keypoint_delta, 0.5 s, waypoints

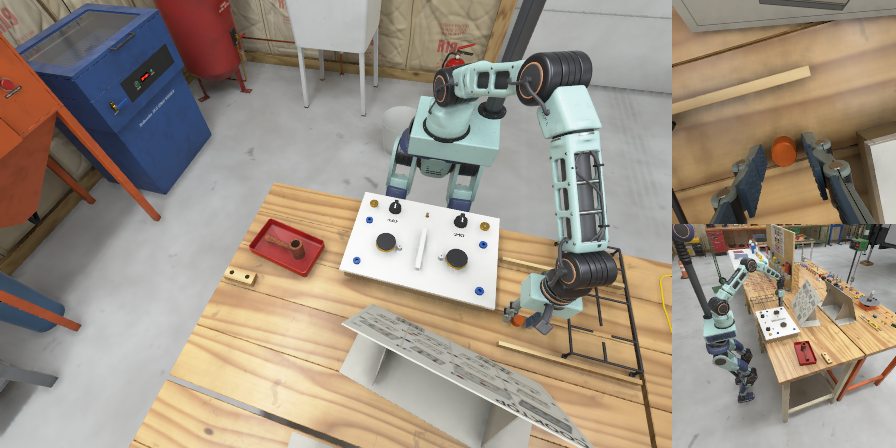R 405 830 262, -1 100 1, -95 -1 31, 42. Base. Camera 1717, -5 82 56, 100 6 0

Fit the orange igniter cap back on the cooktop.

R500500500481500506519500494 B500500500
